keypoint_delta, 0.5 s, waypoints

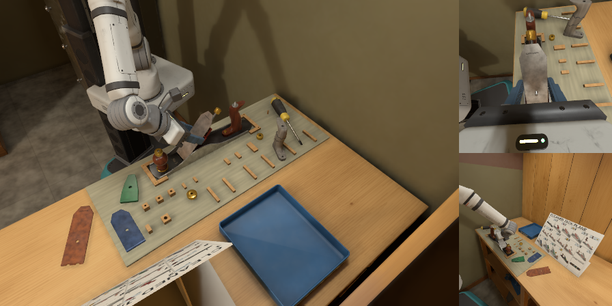R -96 610 602, 56 71 41, 59 0 -80, 49. Camera 1510, 1 75 66, 100 -1 0

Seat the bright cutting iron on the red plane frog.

R506508505504501495496501506
